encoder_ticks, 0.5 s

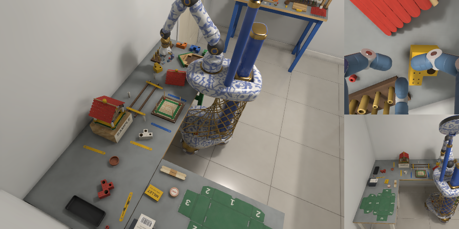R joints 5 30 -9 126 14 25 -45, 414 -83 85, 0 1 -100, 94 33 1, 28, tips 0 -22 132, 19 11 133, -19 11 132. Torso joints 583. Base. Camera 140 1222 1183, 9 -59 -80, -98 -19 3
2110,2392,1940,3485,2202,2328,1534,28,0,-22,132,19,11,133,-19,11,132,583,0,0,2048

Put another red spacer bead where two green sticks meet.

2256,2465,1879,3380,2274,2375,1532,28,0,-21,132,19,10,132,-19,11,132,583,0,0,2048
